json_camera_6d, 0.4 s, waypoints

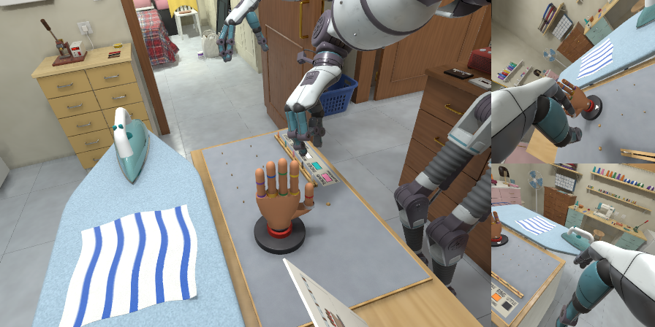R 2 -380 1021, 21 90 38, -89 34 -31, 119, tips 21 -14 152, 30 130 154, 6 130 154. L 149 -46 696, 20 92 33, 70 -37 60, 19, tips 21 -31 153, 23 -86 155, 9 -54 93. Camera 573, -10 -80 -60
{"right": {"position": [0.002, -0.380, 1.021], "rotation": [0.409, 0.275, -0.870, -0.888, 0.340, -0.310], "gripper": 0.119, "thumb": [0.021, -0.014, 0.152], "index": [0.030, 0.130, 0.154], "middle": [0.006, 0.130, 0.154]}, "left": {"position": [0.149, -0.046, 0.696], "rotation": [-0.681, -0.115, 0.723, 0.705, -0.370, 0.605], "gripper": 0.019, "thumb": [0.021, -0.031, 0.153], "index": [0.023, -0.086, 0.155], "middle": [0.009, -0.054, 0.093]}}

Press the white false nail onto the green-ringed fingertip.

{"right": {"position": [0.003, -0.380, 1.021], "rotation": [0.409, 0.275, -0.870, -0.888, 0.340, -0.310], "gripper": 0.119, "thumb": [0.021, -0.013, 0.152], "index": [0.030, 0.130, 0.154], "middle": [0.006, 0.130, 0.155]}, "left": {"position": [0.185, -0.008, 0.796], "rotation": [-0.449, -0.224, 0.865, 0.890, -0.201, 0.410], "gripper": 0.019, "thumb": [0.022, -0.030, 0.153], "index": [0.023, -0.086, 0.155], "middle": [0.009, -0.054, 0.093]}}
